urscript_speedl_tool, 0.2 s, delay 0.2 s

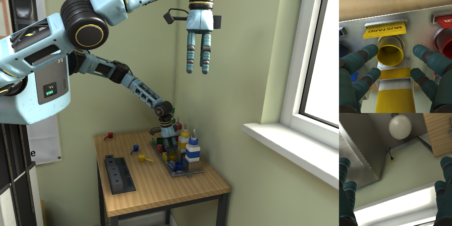R 75 81 669, 0 100 0, 7 0 100, 112, tips 19 -66 131, 19 66 131, -19 66 131, -19 -66 131. L 25 576 1179, 19 98 4, -19 0 98, 43, tips 19 30 131, 19 -30 131, -19 -29 131, -19 30 131. Base. Camera 642, 1 31 95, 100 -4 0

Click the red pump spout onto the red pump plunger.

speedl(in_tool([0.002, 0.001, 0.000, 0.00, 0.00, 0.00]), a=5) # right
rq_move(0) # right
set_thumb([0.000, 0.000, 0.000]) # right
set_index([0.000, 0.000, 0.000]) # right
set_middle([0.000, 0.000, 0.000]) # right
set_ring([0.000, 0.000, 0.000]) # right
speedl(in_tool([0.169, 0.058, -0.089, 0.43, -0.10, 1.93]), a=5) # left
rq_move(155) # left
set_thumb([0.000, 0.000, 0.000]) # left
set_index([0.000, 0.000, 0.000]) # left
set_middle([0.000, 0.000, 0.000]) # left
set_ring([0.000, 0.000, 0.000]) # left
set_base([0.000, 0.000, 0.00])
